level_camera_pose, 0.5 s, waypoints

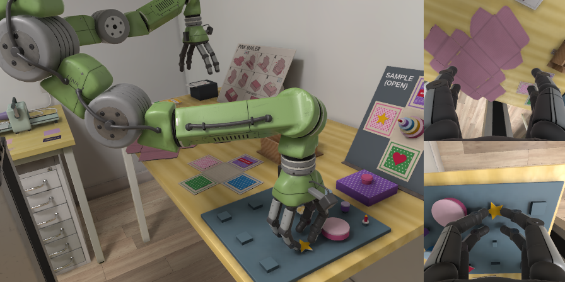R 126 444 527, 0 100 0, -90 0 -44, 19, tips 18 -17 147, 18 18 147, -18 18 146, -18 -18 147. L -71 227 1213, 0 100 0, 73 0 -69, 126, tips 18 74 147, 18 -74 147, -18 -74 147, -18 74 147. Base. Camera 476, -4 39 92, 99 10 0
R532611382500600500410500456019t500500500i500500500m500500500r500500500 L482557553500600500573500431126t500500500i500500500m500500500r500500500 B500500500

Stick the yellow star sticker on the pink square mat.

R532611382500600500410500456003t500509497i500488496m500488496r500513496
